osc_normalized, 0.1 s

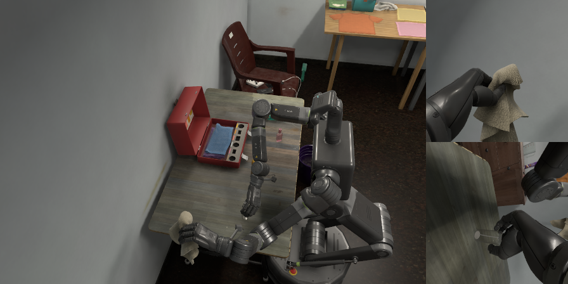R 375 186 792, 50 23 -83, -42 91 0, 37, tips 16 21 124, 20 74 126, 4 71 125, -12 66 121, -27 68 109. L 555 550 1100, 86 5 -51, -51 19 -84, 0, tips 36 -56 116, 17 -62 126, 5 -47 121, -12 -50 122, -27 -52 109. Base. Camera 248 1167 2257, 19 -68 -71, -97 -23 -4

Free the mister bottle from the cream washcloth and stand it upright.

[0.000, 0.000, 0.000, 0.000, 0.000, 0.000, -0.01, 0.000, 0.000, 0.000, 0.000, 0.000, 0.000, 0.000, 0.000, 0.000, 0.000, 0.000, 0.000, 0.000, 0.008, 0.001, 0.000, 0.000, 0.000, 0.000, 0.000, 0.000, 1.00, 0.000, 0.000, 0.000, 0.000, 0.000, 0.000, 0.000, 0.000, 0.000, 0.000, 0.000, 0.000, 0.000, 0.000, 0.000, 0.000, 0.000, 0.000]
